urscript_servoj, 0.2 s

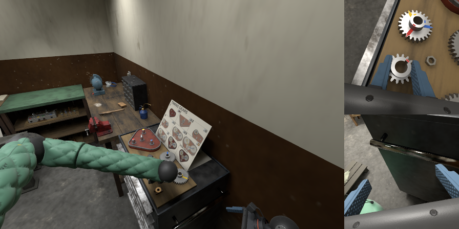R joints -17 28 -2 128 68 -67 128, 515 -204 9, 35 74 -57, 92 -40 4, 110. L joints 76 35 -106 115 -146 100 128, 704 143 55, 51 44 -74, 65 -76 0, 32. Torso joints 904. Base. Camera 152 4 730, 87 5 -49, 6 -100 0
servoj([-0.2974, 0.4924, -0.0269, 2.2261, 1.1801, -1.1620, 2.2272]) # right
rq_move(0) # right
servoj([1.3179, 0.6109, -1.8559, 2.0137, -2.5516, 1.7404, 2.2294]) # left
rq_move(180) # left
set_torso([0.904])
set_base([0.000, 0.000, 0.0000])

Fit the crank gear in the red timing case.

servoj([1.3600, 0.6460, -1.8427, 2.0321, -2.5395, 1.7053, 2.1528]) # left
rq_move(255) # left
set_base([0.000, 0.000, -0.0001])
